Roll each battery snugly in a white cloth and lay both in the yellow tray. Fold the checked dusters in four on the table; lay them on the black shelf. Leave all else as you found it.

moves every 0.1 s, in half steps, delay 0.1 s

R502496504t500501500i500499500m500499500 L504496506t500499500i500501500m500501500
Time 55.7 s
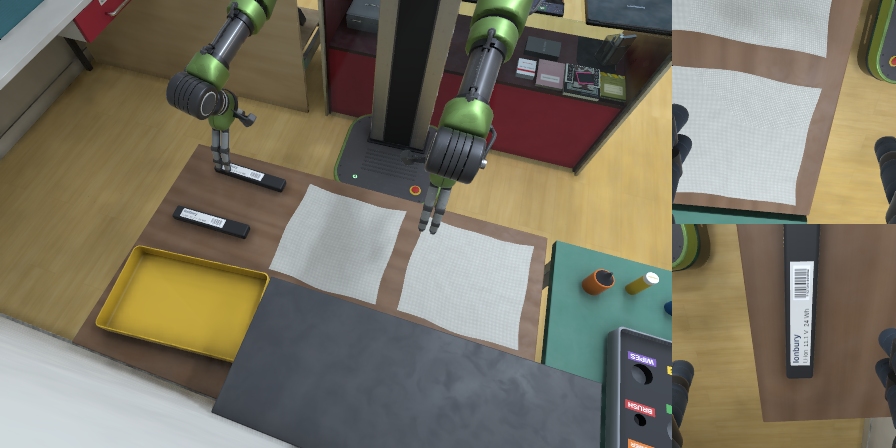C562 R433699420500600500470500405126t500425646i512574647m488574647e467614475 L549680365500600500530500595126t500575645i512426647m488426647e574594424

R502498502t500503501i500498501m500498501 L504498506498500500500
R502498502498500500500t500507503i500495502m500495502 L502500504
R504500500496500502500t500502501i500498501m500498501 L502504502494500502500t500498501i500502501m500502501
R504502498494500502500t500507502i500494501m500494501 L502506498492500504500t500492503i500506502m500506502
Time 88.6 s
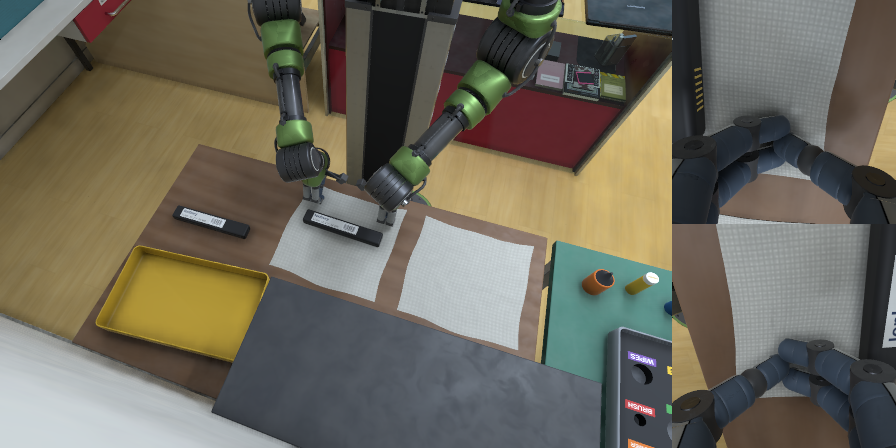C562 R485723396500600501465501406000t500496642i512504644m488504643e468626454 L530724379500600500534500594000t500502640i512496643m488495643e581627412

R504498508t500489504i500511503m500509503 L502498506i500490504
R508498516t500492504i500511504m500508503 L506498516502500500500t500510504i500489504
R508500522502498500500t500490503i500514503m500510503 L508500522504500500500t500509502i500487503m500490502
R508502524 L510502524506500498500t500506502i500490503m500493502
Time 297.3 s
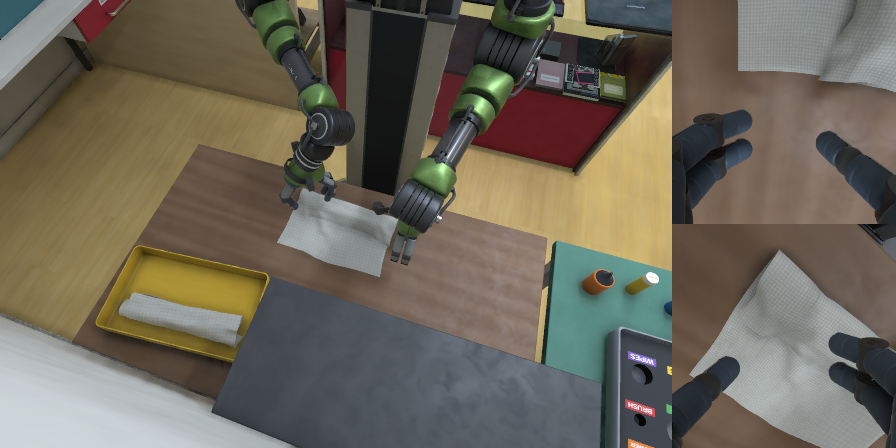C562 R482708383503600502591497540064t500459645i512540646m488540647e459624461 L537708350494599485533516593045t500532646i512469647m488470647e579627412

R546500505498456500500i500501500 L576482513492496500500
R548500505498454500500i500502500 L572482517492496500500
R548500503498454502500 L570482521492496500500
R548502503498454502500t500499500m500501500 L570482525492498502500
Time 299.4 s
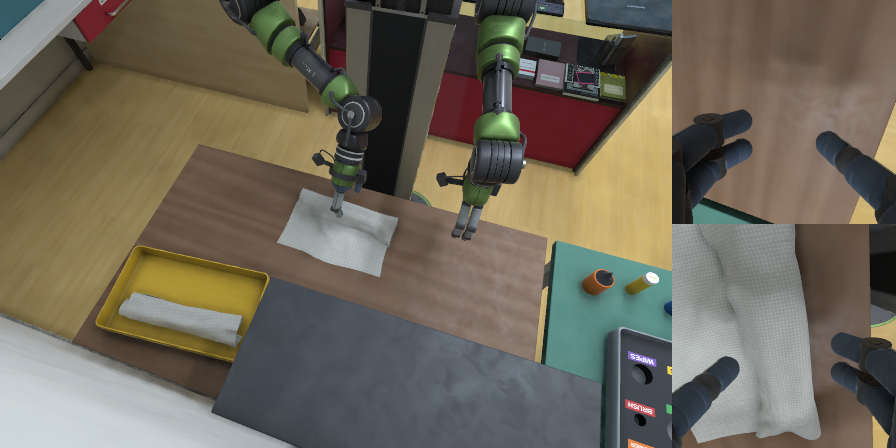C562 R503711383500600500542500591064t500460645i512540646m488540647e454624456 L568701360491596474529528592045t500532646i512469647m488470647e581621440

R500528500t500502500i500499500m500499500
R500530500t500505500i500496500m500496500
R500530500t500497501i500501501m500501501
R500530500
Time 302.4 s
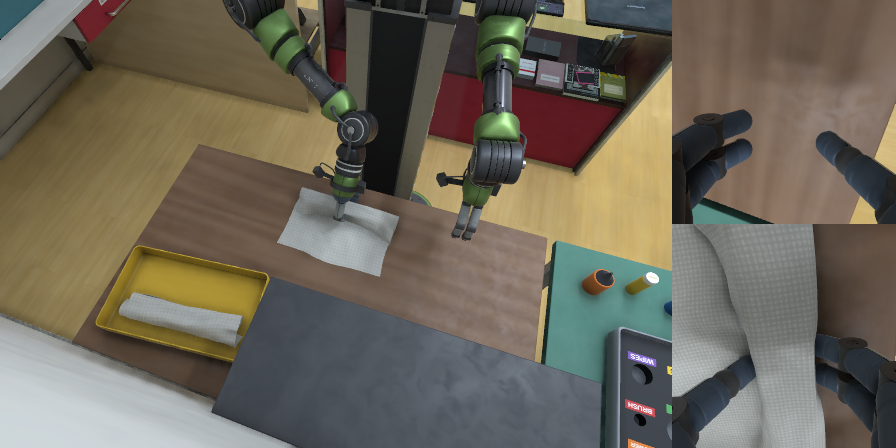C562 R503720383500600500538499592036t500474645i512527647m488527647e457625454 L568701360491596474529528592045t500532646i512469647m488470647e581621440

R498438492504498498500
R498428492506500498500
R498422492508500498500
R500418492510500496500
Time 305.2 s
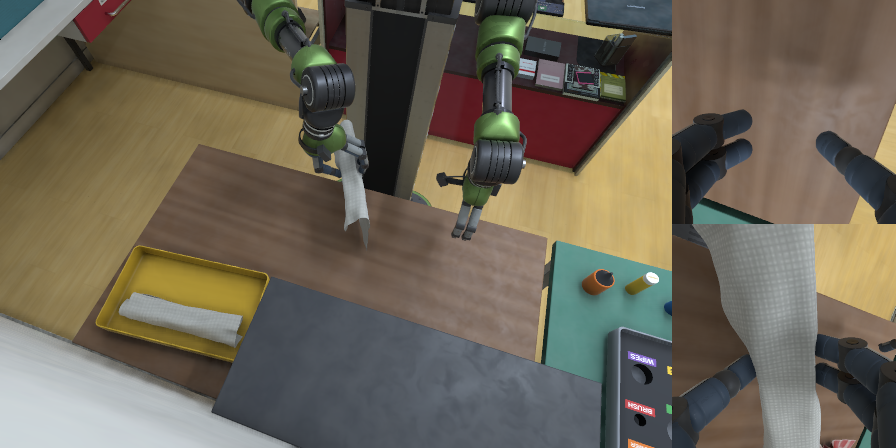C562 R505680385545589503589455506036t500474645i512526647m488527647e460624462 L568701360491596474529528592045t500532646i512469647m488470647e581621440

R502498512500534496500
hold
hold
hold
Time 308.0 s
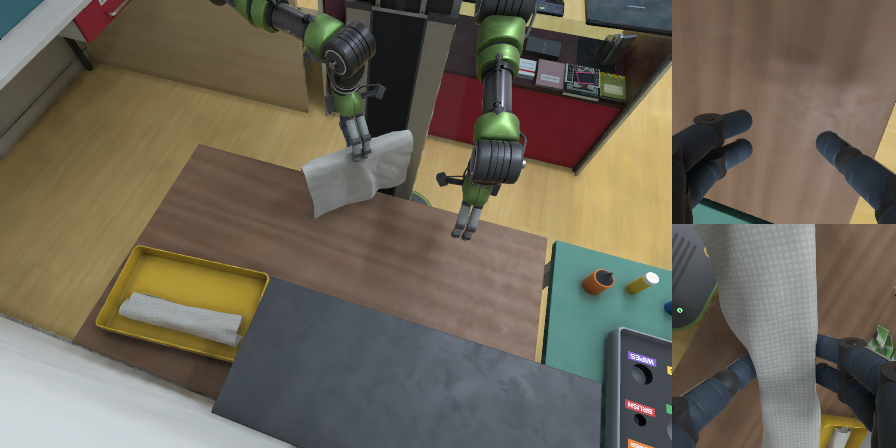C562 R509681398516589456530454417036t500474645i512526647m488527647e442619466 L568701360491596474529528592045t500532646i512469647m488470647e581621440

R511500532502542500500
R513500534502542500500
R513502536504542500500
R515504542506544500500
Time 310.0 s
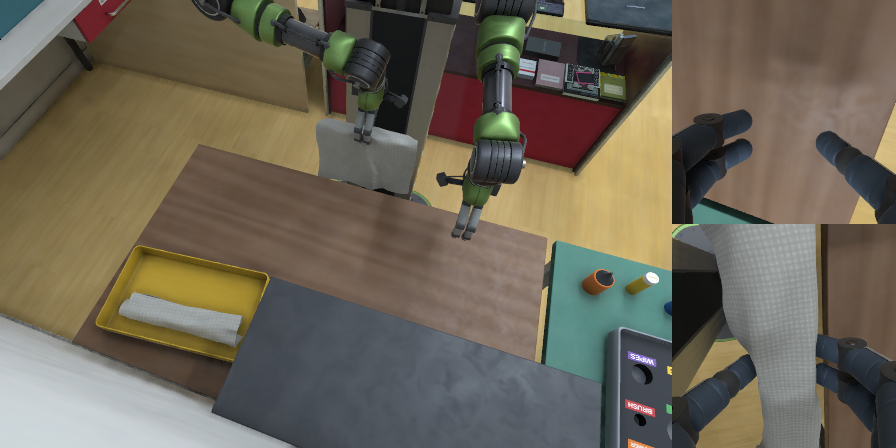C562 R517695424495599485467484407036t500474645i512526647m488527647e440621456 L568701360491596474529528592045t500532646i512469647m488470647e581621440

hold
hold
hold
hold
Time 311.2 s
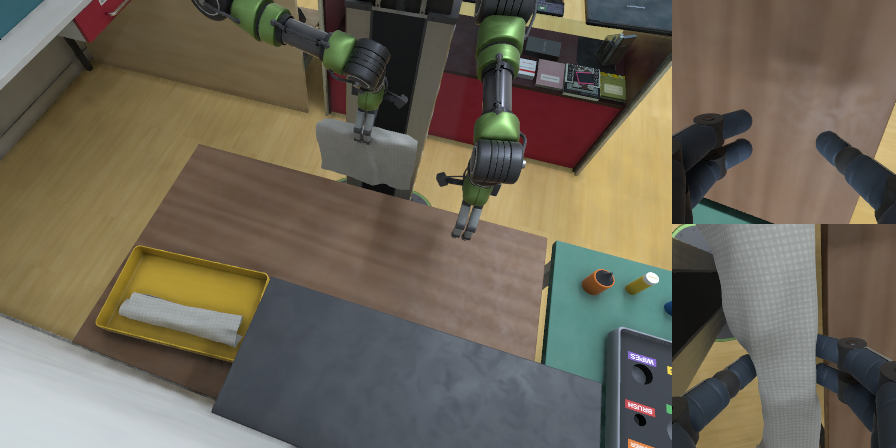C562 R517695424495599485467484407036t500474645i512526647m488527647e440621457 L568701360491596474529528592045t500532646i512469647m488470647e581621440

hold
hold
hold
hold
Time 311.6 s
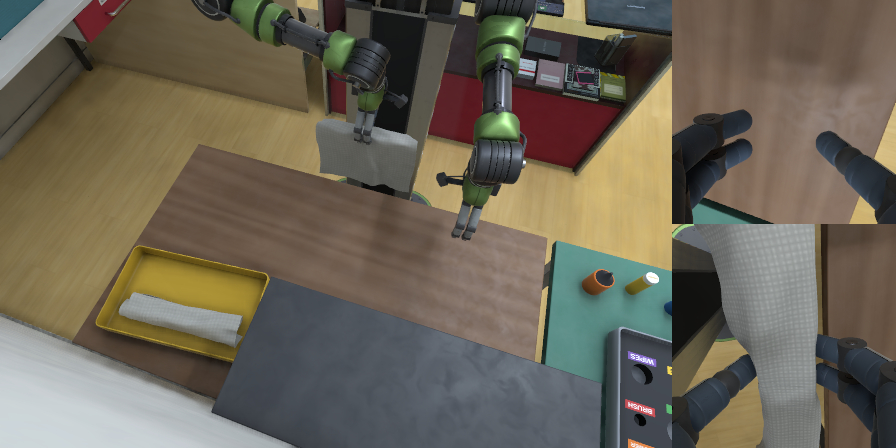C562 R517695424495599485467484407036t500474645i512526647m488527647e440621457 L568701360491596474529528592045t500532646i512469647m488470647e581621440

hold
hold
hold
hold
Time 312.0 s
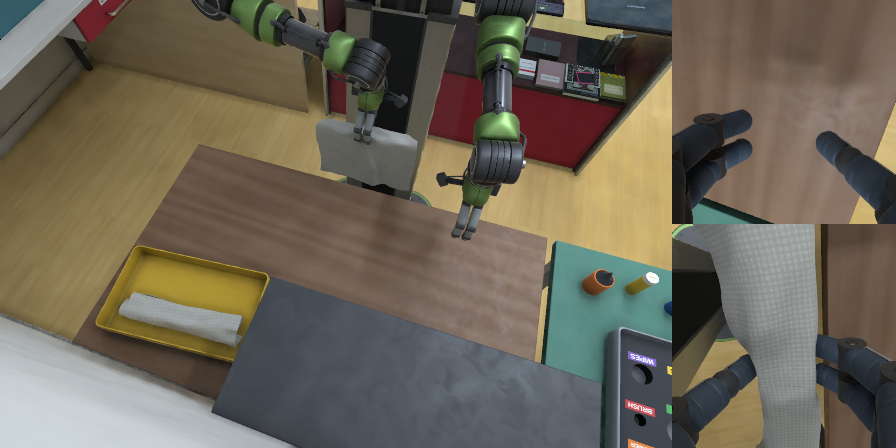C562 R517695424495599485467484407036t500474645i512526647m488527647e440621457 L568701360491596474529528592045t500532646i512469647m488470647e581621440

hold
R500506500
R500512498
R498522494502500500500
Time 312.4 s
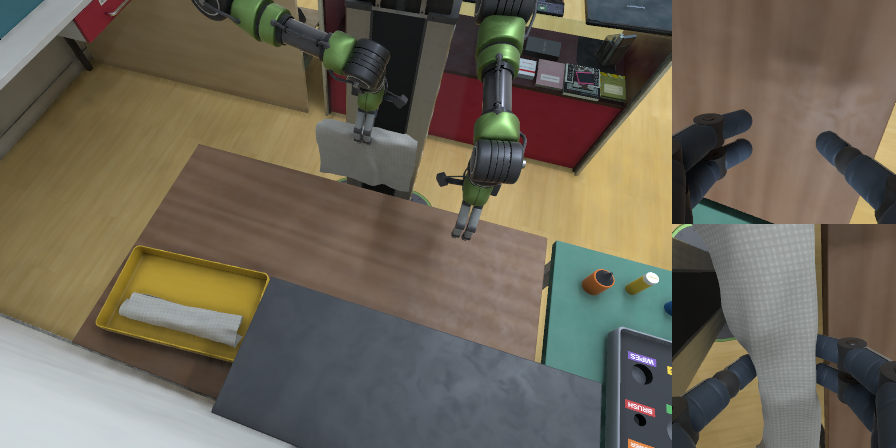C562 R517696424495599485467485407036t500474645i512526647m488527647e440621457 L568701360491596474529528592045t500532646i512469647m488470647e581621440

R498528492
R496534488504500500500
R496538486504500498500
R496538482504502498500
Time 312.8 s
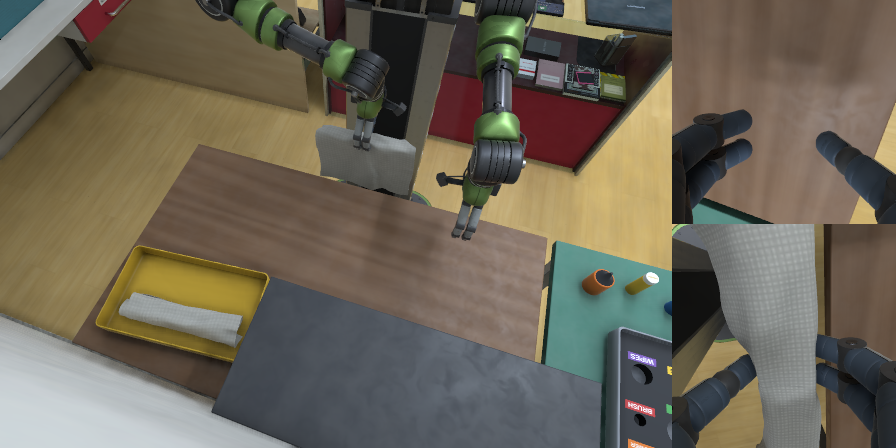C562 R517701422495599487467486407036t500474645i512526647m488527647e442621457 L568701360491596474529528592045t500532646i512469647m488470647e581621440

R494538480504502498500
R494534476504500500500
R492530474504500500500
R492526472504500498500
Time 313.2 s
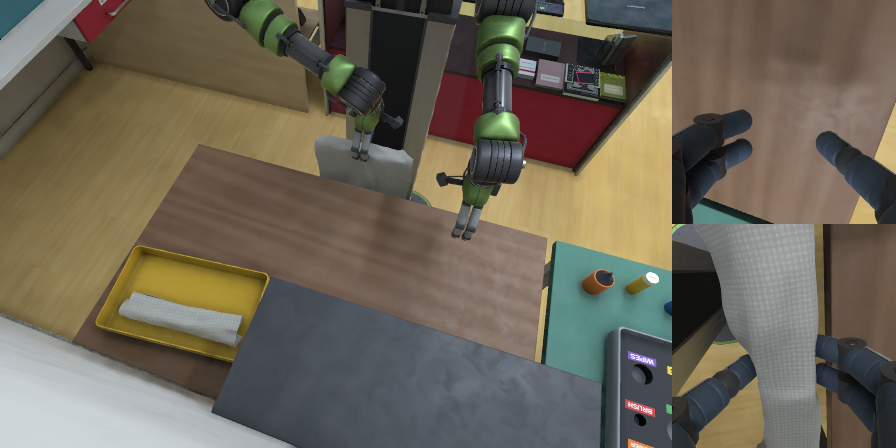C562 R516707419496599489466489407036t500474645i512526647m488527647e446622458 L568701360491596474529528592045t500532646i512469647m488470647e581621440

R489524468504500498500
R487522464504500498500
R487520460504500500500
R487518458504500500500
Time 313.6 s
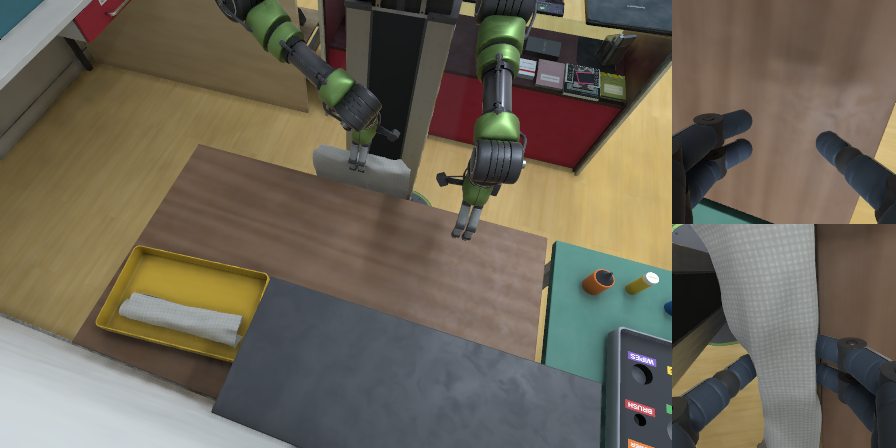C562 R514711413497600492466491406036t500474645i512526647m488527647e451623458 L568701360491596474529528592045t500532646i512469647m488470647e581621440

R487516458504500500500
R487514456
R485514458504500498500
R487512458
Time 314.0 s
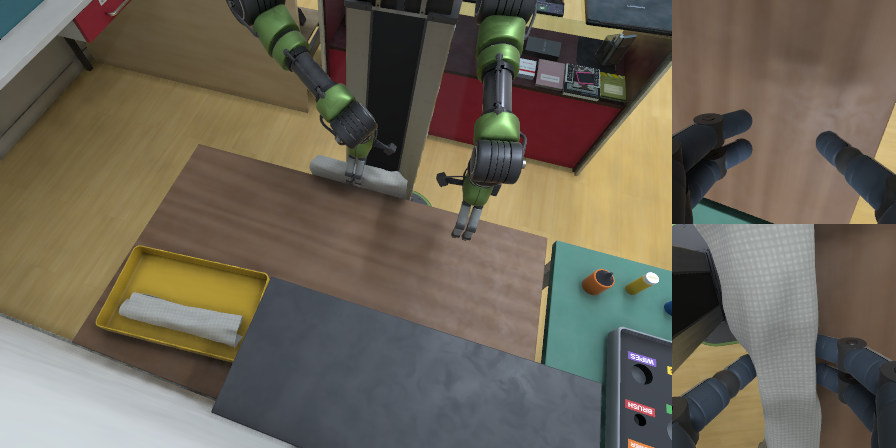C562 R512714406498600494466494406036t500474645i512526647m488527647e457625456 L568701360491596474529528592045t500532646i512469647m488470647e581621440

R485510458504500498500
R487508458504500500500
R485508456504500500500
R487508456504500500500
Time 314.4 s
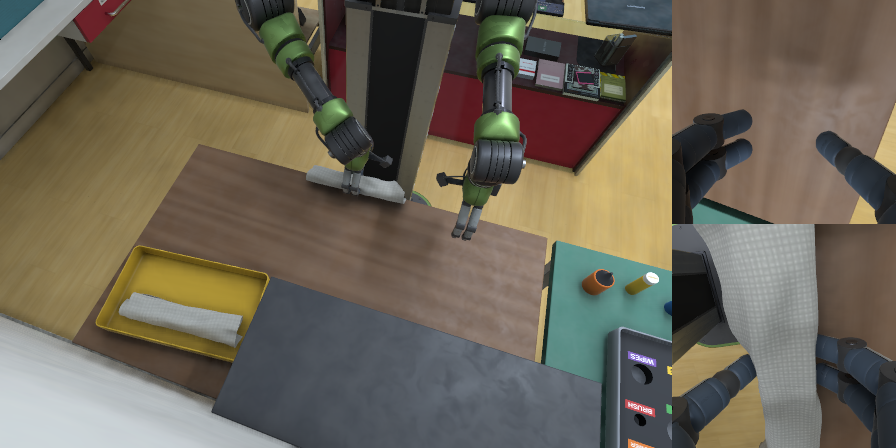C562 R510716400499600497466497406036t500474645i512526647m488527647e462626453 L568701360491596474529528592045t500532646i512469647m488470647e581621440

R485506456504500498500
R487506456
R485506458502500500500
R487506458502500500500
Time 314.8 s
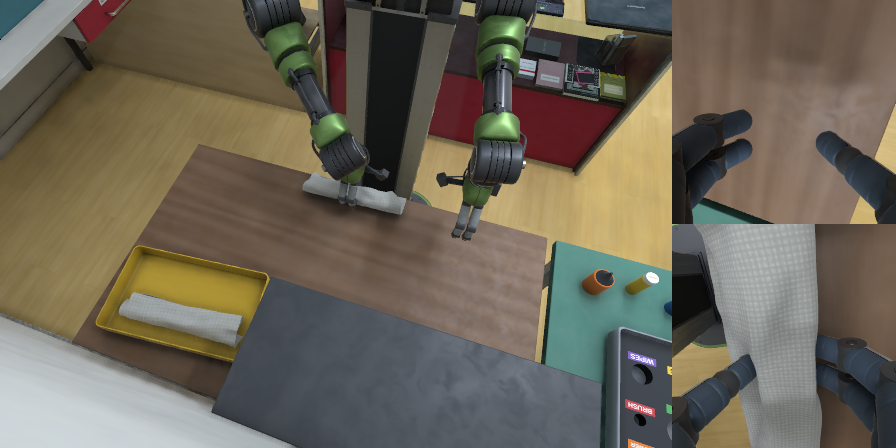C562 R507717392500600499466499406036t500474645i512526647m488527647e466627448 L568701360491596474529528592045t500532646i512469647m488470647e581621440

R485506458
R485506458
R485508458
R487508458
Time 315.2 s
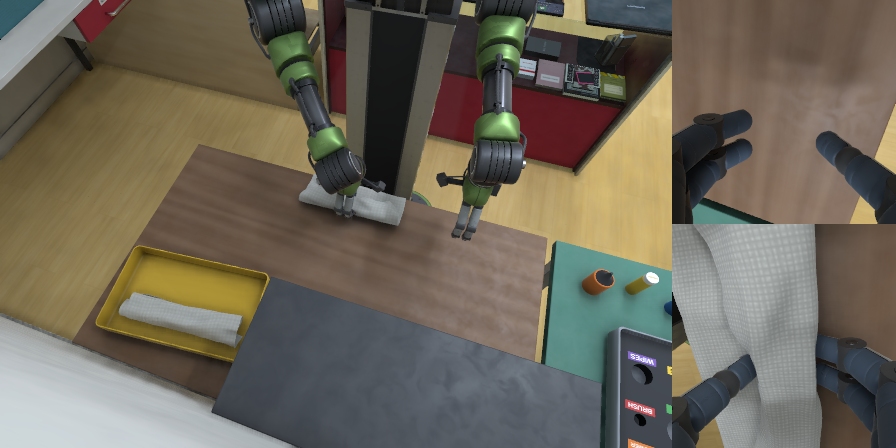C562 R505719385500600500466500406036t500474645i512526647m488527647e469627442 L568701360491596474529528592045t500532646i512469647m488470647e581621440

R487508458
R487506458
R487506458
R485504462
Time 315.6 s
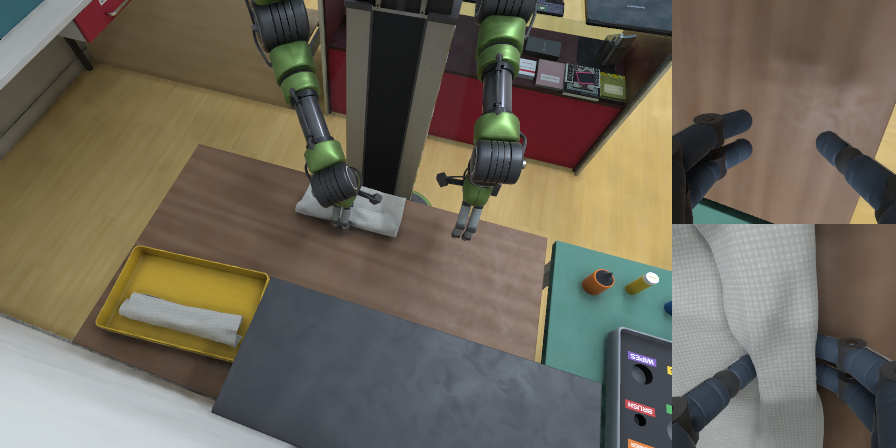C562 R503720378500600500466500406036t500474645i512526647m488527647e472627436 L568701360491596474529528592045t500532646i512469647m488470647e581621440

R487504464
R490502472
R494502480
R496500490
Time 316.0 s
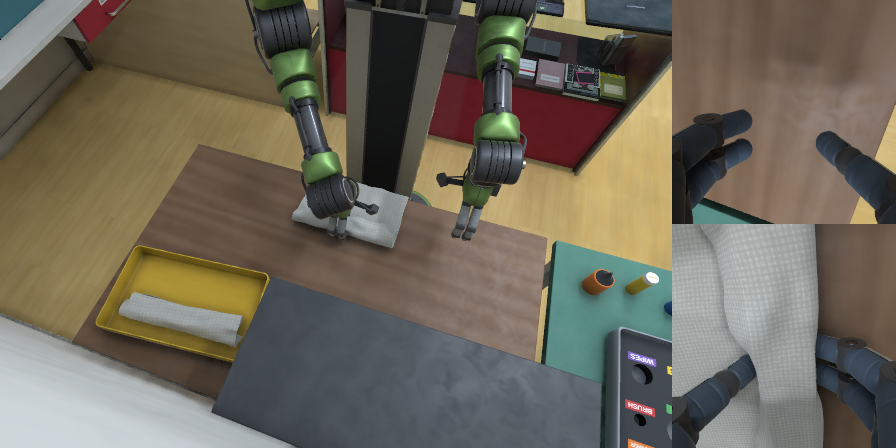C562 R501721372500600500466500406036t500474645i512526647m488527647e473627431 L568701360491596474529528592045t500532646i512469647m488470647e581621440

hold
hold
hold
R502498506
R504498510
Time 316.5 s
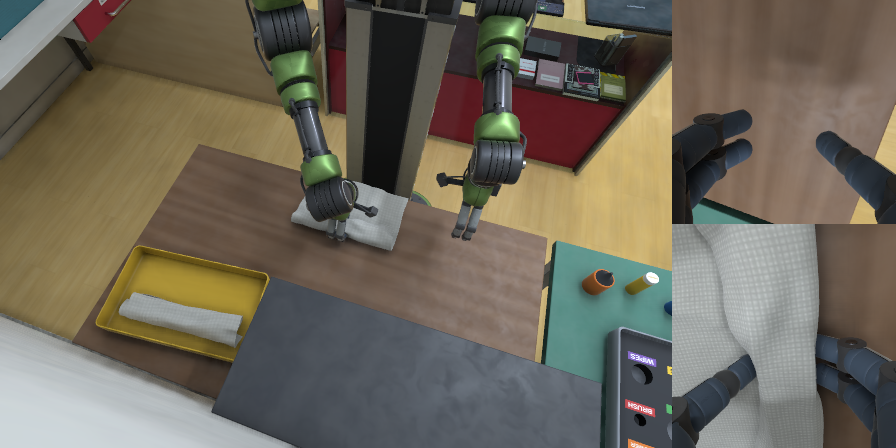C562 R500721371500600500466500406036t500474645i512526647m488527647e473627429 L568701360491596474529528592045t500532646i512469647m488470647e581621440

R504500514
R504500516
R504500516
R504500516
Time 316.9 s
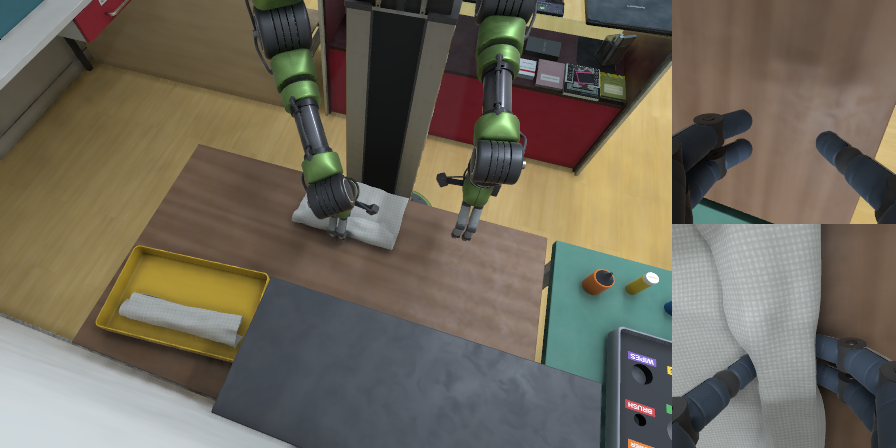C562 R501721373500600500466500406036t500474645i512526647m488527647e473627430 L568701360491596474529527592045t500532646i512469647m488470647e581621440

R504500514
R504500514
hold
R502500506
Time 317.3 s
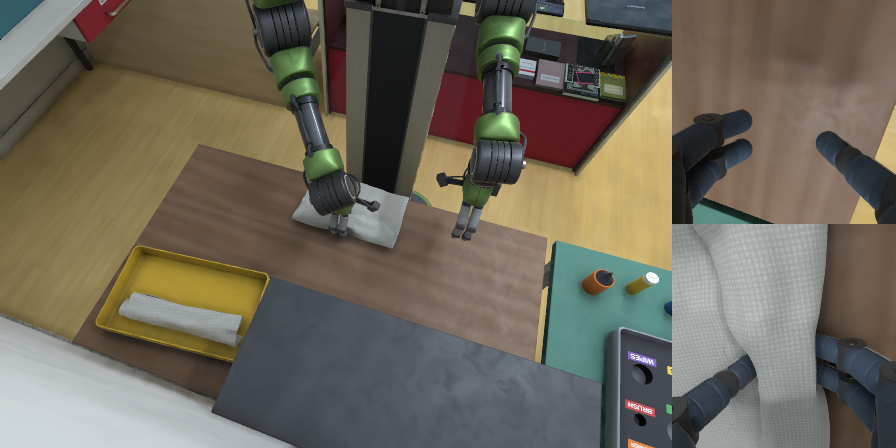C562 R502721375500600500466500406036t500474645i512526647m488527647e473627432 L568701360491596474529528592045t500532646i512469647m488470647e581621440

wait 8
R500502504
Rt500513496i500490497m500488496 L500498504
Rt500503499i500498499m500496498
Rt500496500i500503500m500502499 L498500506
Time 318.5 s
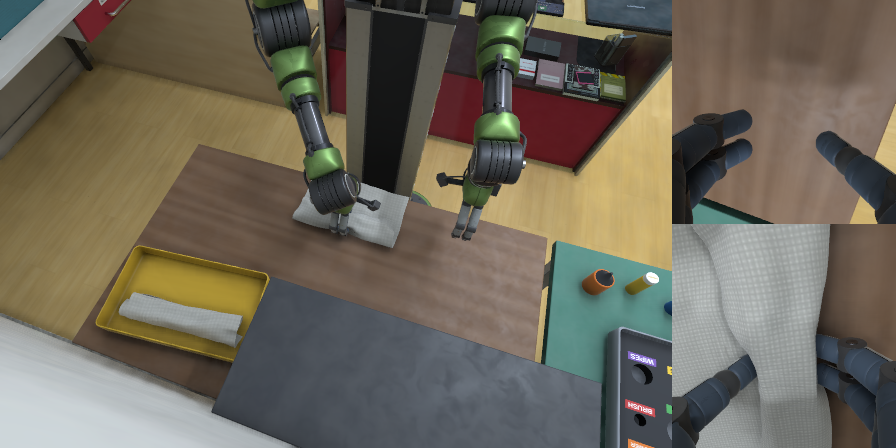C562 R502722376500600500466500406036t500474645i512526647m488528647e473627433 L568701360491596474529528592045t500532646i512469647m488470647e581621440

Rt500494500i500504500m500502500 L496502506
Rt500490500i500508500m500507500 L494504512
R500496502t500495500i500505500m500504500 L492506518
R500488502t500495500i500505500m500505500 L489508528500502500500
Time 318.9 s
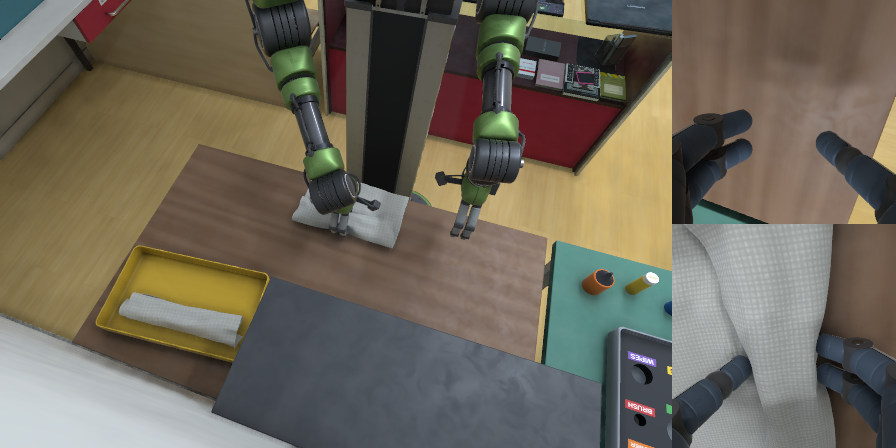C562 R502722376500600500466500406048t500467645i512531647m488531647e473627433 L567702361491596474529527592045t500532646i512469647m488470647e582621441

R500476502t500498500 L483512536
R498462504 L479516544498504500500
R496450504 L477518550
R494456508 L473518552496502500500
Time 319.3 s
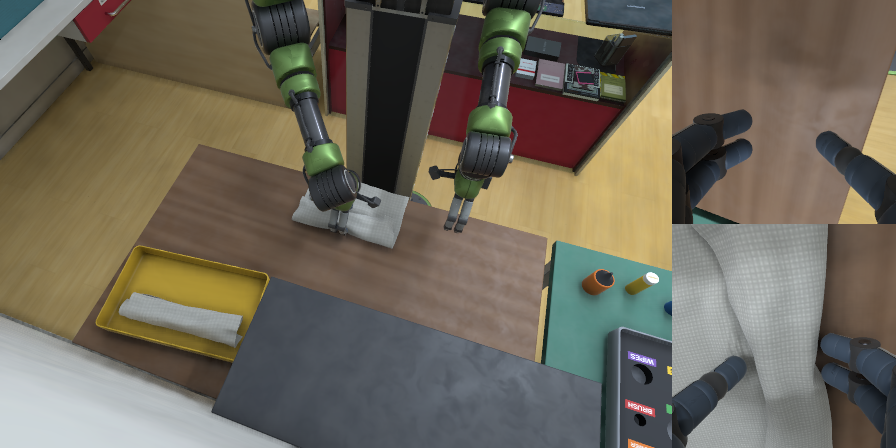C562 R502718376500600500466500406053t500464645i512534647m488534647e472627434 L565704367491596474530528591045t500532646i512469647m488470647e586619444

R494468510i500499500m500499500 L471518551496502502500
R490482518498502500500t500501500 L467518549496502502500
R484492526494500502500 L467516547
R479498538490500502500t500504500i500497500m500497500 L463516547498502502500
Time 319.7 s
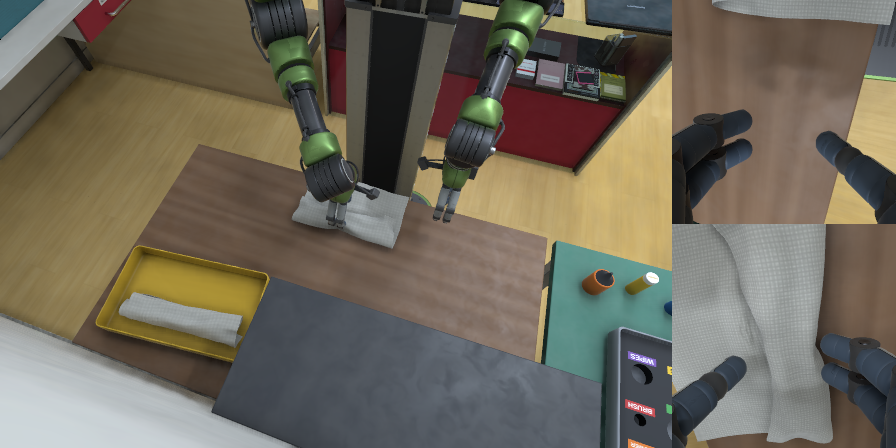C562 R501713378500600499466499406053t500465645i512534647m488534647e471627438 L560707375491595472531530590045t500532646i512469647m488470647e594617446

R473500548488500504500t500500501i500499500m500499500 L461516547498502502500
R471500557486500504500t500503500i500497500m500497500 L461516547496502502500
R469502561484500506500t500501500i500499500m500499500 L461514545
R471502565482500506500t500501500i500499500 L461514543496502502500
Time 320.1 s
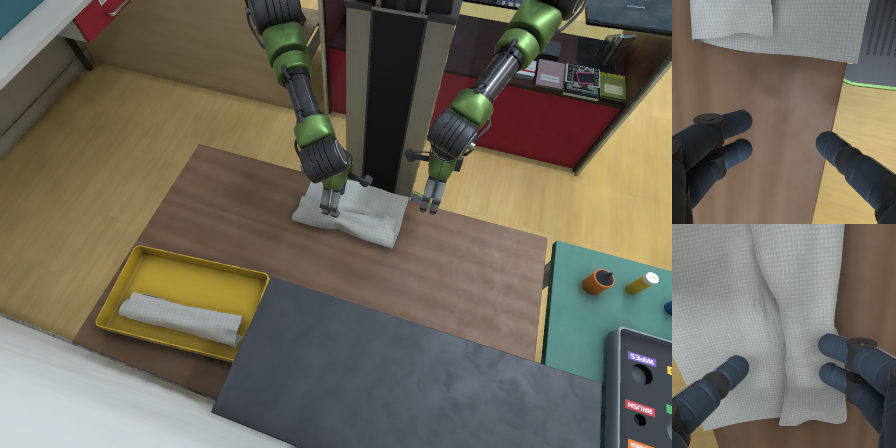C562 R497713385498600492466492406049t500467646i512532647m488532647e467627449 L553710382490595470531532590045t500532646i512469647m488470647e606616441

R473502564482500506500 L461516539
R479504562482500506500 L461518537496502502500
R483506558482500506500 L461518537
R489510556482500506500 L463520535496500504500
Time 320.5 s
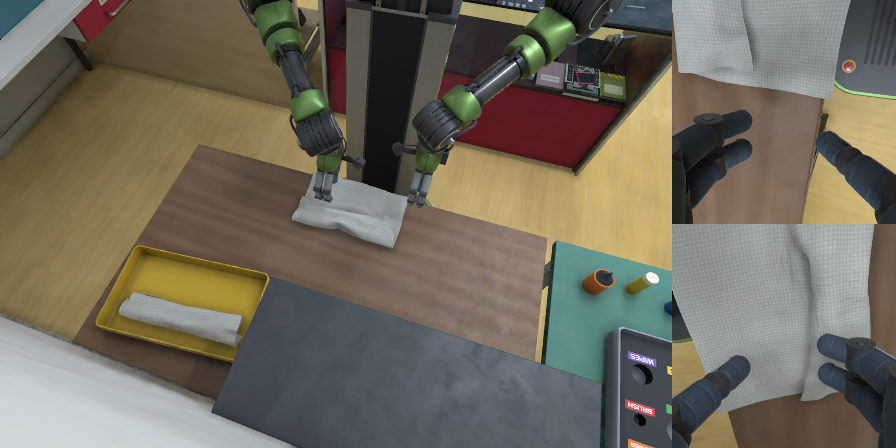C562 R493713396494598482466481408048t500467646i512532647m488532647e462624462 L547712388489594468532534588045t500532646i512469647m488470647e614616431

R493514556482500506500t500501500i500499500m500499500 L465522533496500504500
R497520556482500506500 L465524529494500504500
R497524556482500506500 L467524529494502502500
R499526550482500506500 L468522525494500502500
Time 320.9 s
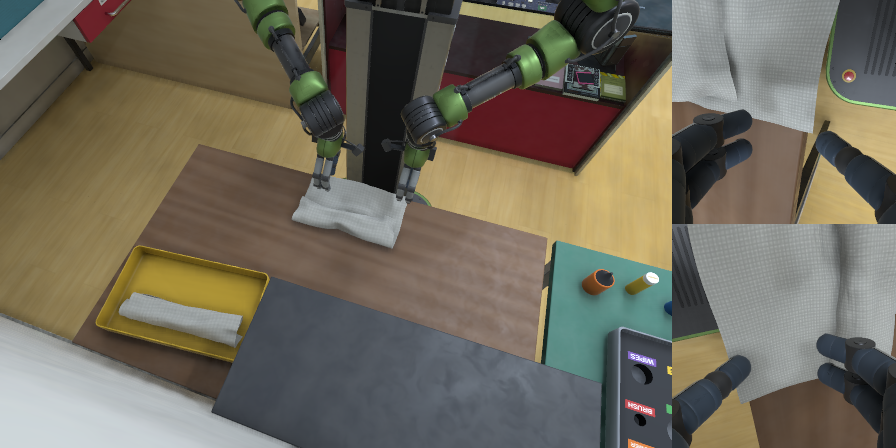C562 R491716404490596473467471410047t500468646i512531647m488531647e454620471 L541716393488593465531537587045t500532646i512469647m488470647e616617420

R499526546482500504500 L472520520496500502500
R503522536486500504500 L478518516496500502500
R501516530490500502500 L484514512
L490508508
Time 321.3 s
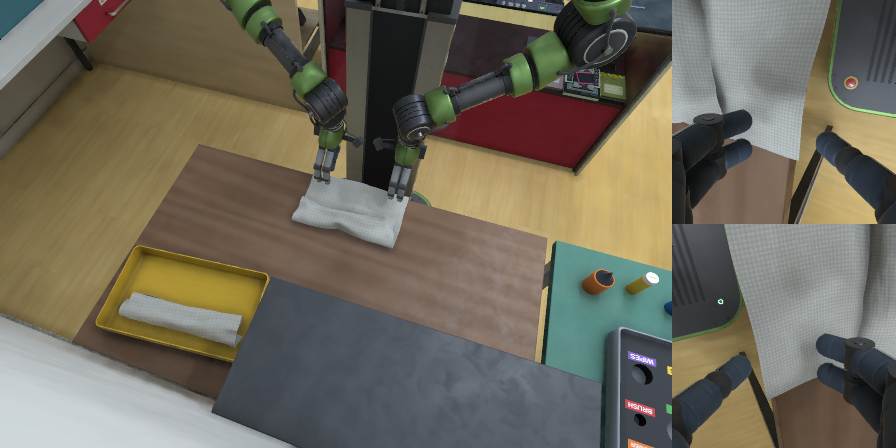C562 R491720411487592464468461413046t500468646i512531647m488531647e442618470 L537719396487592462531540586045t500532646i512469647m488470647e614619412

R502504508
hold
hold
hold
hold
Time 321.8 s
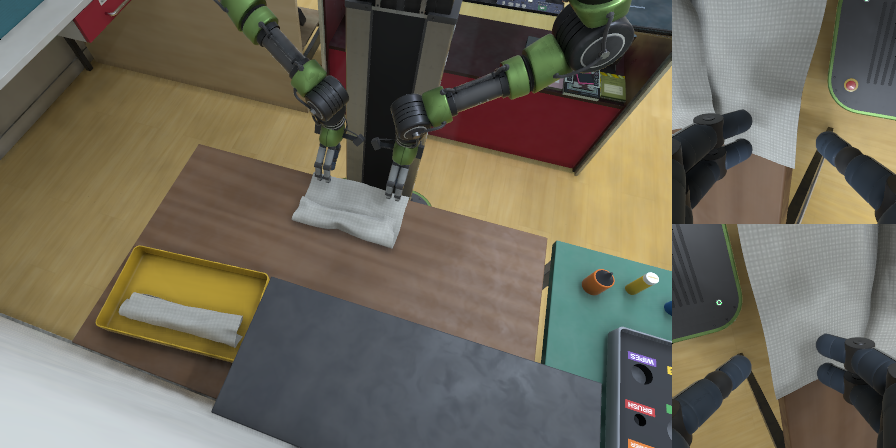C562 R492720413487592462468460414046t500468646i512531647m488531647e439617468 L536720397487592462531540586045t500532646i512469647m488470647e613620411

hold
hold
L500500498
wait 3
R500502500 L500502500
R498504500498500502500 L502504498498500502500
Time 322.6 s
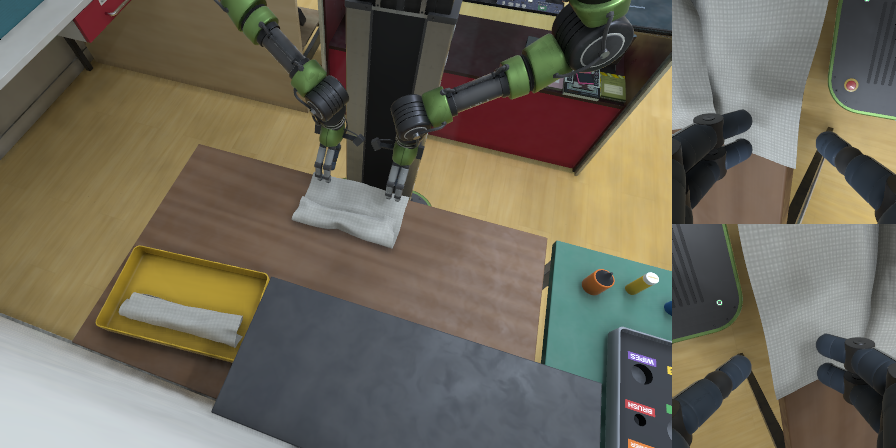C562 R492720413487592462468460414046t500468646i512531647m488531647e439617468 L536720397487592462531540586045t500532646i512469647m488470647e612620411

R498508500 L502508498
R496510500496498502500 L504512498496500502500
R496512498496498502500 L504514498496500502500
R496516498494500502500 L504516496494500502500
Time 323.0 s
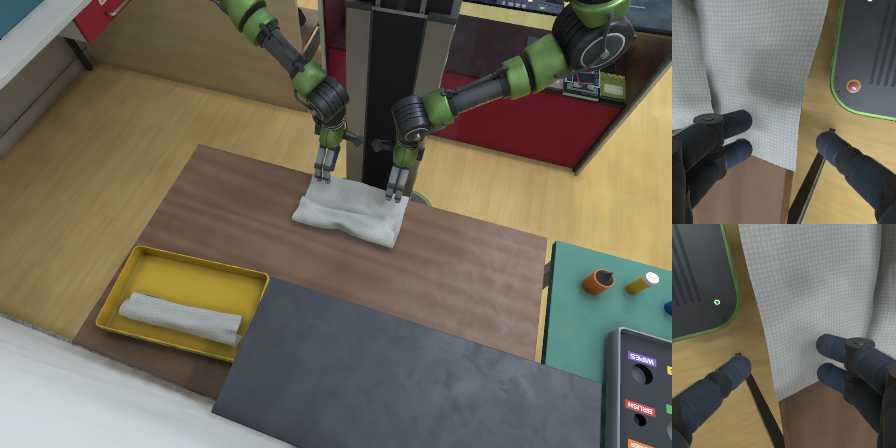C562 R491722413486591461469459414046t500468646i512531647m488531647e439617467 L536722396486591461531542585045t500532646i512469647m488470647e613620411

R496516498494500502500 L502518496494500502500
R498518500492500504500 L500518498494500504500
R498518500 L500520500492500502500
R500520500492500502500 L500520500492500504500
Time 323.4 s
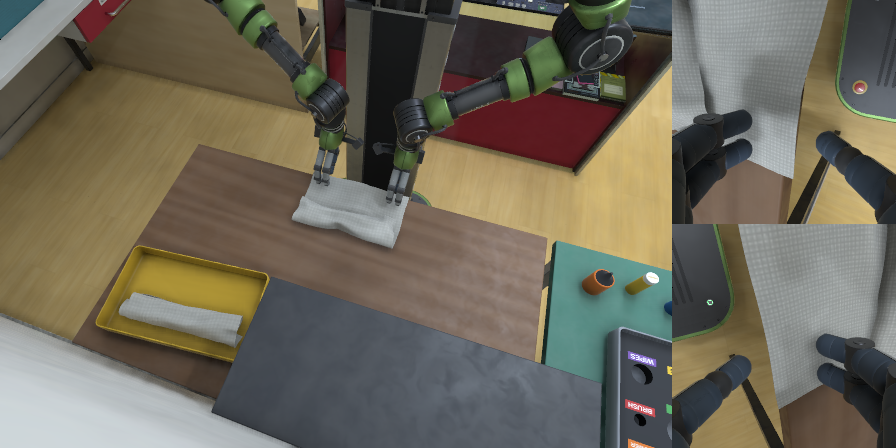C562 R490724412484589458470455416046t500468646i512531647m488531647e439618466 L536725396484589458530545584045t500532646i512469647m488470647e612620410

R500518500490500502500 L500518502492500504500
R502514504488500504500 L502514504490500504500
R502510508488500504500 L502508508488500504500
R502508512486500506500 L504508512486500504500
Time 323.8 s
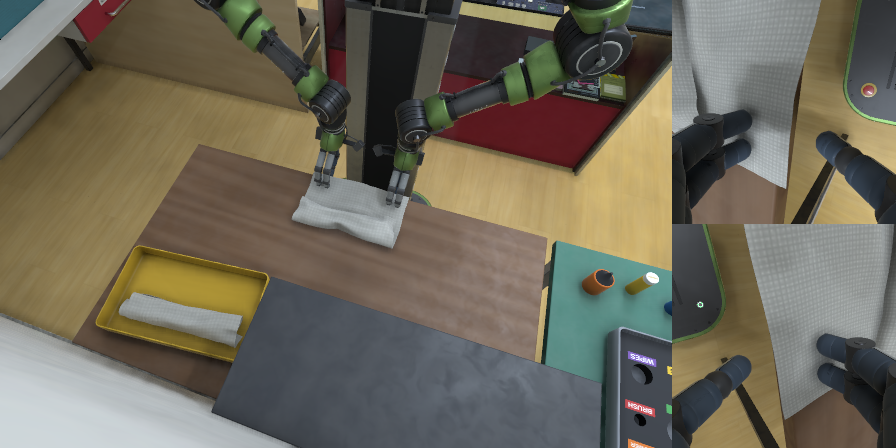C562 R491727412483586453471450419047t500468646i512531647m488531647e437618462 L537727396483586453529550581046t500532646i512469647m488469647e611620407

R502506514486500506500 L506506514484500504500
R504506516484500506500i500498500m500498500 L504506514484500506500i500501500m500502499
R504504514486500504500i500497500m500497500 L504504514486500506500
R504504512488500504500 L504504512488500506500i500502500
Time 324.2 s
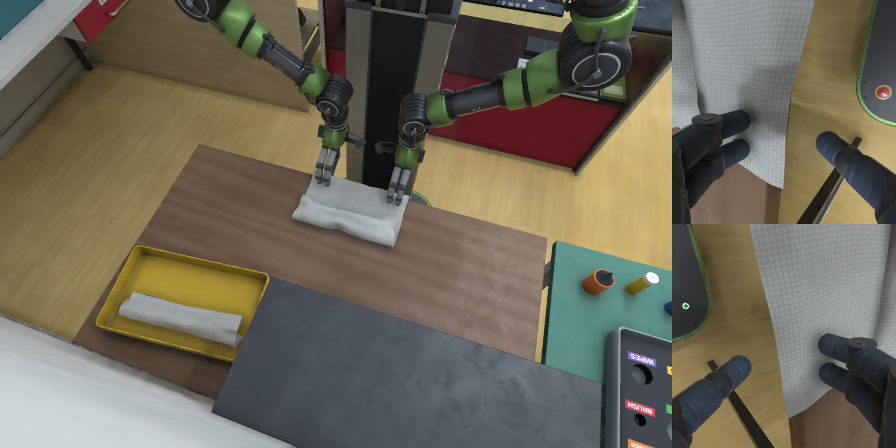C562 R491728414480581445473442423048t500468646i512532647m488532647e433619453 L537728398480581445527558577046t500532646i512468647m488468647e610620399

R504502510490500502500 L502502510490500504500
R502502508492500502500m500497500 L502502508
Ri500497499m500496499 L502500506496500502500
hold
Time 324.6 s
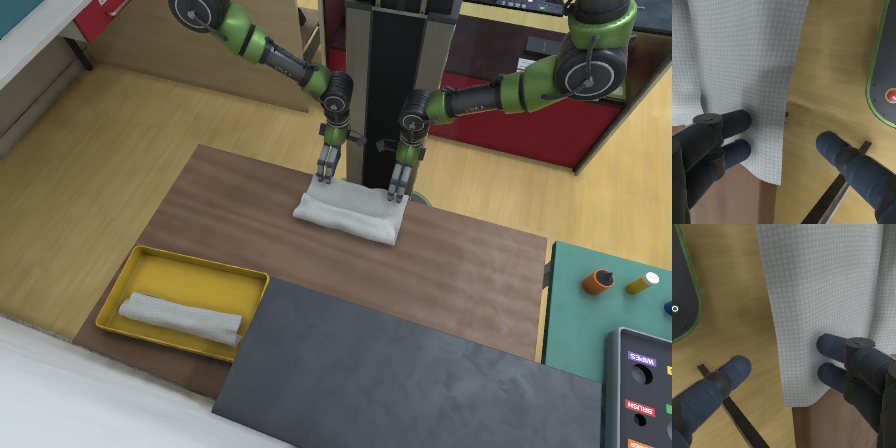C562 R491728415478578441474437427047t500468646i512531647m488531647e433619446 L538728399479578441526563573046t500532646i512469647m488469646e608621394

Li500502499
hold
L500500500
hold
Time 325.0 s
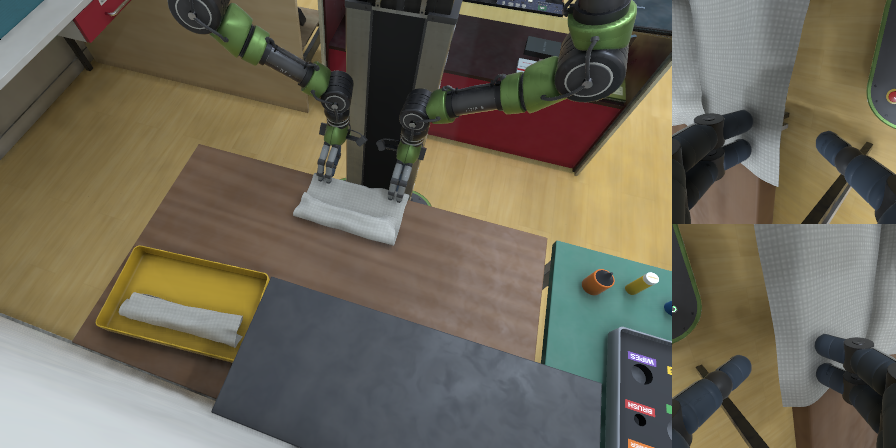C562 R491728415478577440474437427045t500468646i512530646m488530646e433619445 L538728399478577441526563573045t500532646i512470646m488470646e608621394

hold
R500500500i500499500m500498500 L498500498
R498500496 L496500496500500498500
R496500492m500499500 L494498492i500500501
R494500488502500498500i500500501 L494498488i500499501
R494500482 L492498482
